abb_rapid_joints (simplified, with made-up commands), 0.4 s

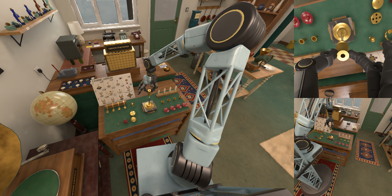R joints 30 31 48 111 -28 50 -53, 655 80 275, 0 2 -100, 8 100 2, 20, tips 0 -23 175, 30 99 175, 0 20 178, -30 99 175. Torso joints 536. Base. Head -8 49. Camera 18 192 909, 65 -9 -75, -14 -99 0
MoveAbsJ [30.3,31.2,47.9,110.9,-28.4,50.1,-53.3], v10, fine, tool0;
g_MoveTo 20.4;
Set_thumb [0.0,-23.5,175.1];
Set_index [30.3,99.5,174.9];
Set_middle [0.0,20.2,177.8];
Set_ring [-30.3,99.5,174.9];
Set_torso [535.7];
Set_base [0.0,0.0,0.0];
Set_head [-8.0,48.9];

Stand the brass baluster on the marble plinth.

MoveAbsJ [30.2,31.0,47.7,112.0,-28.6,49.2,-52.9], v30, fine, tool0;
g_MoveTo 5.9;
Set_thumb [0.0,-10.0,170.5];
Set_index [30.3,99.2,175.0];
Set_middle [0.0,-0.9,169.7];
Set_ring [-30.3,99.3,175.0];
Set_head [-8.1,48.9];
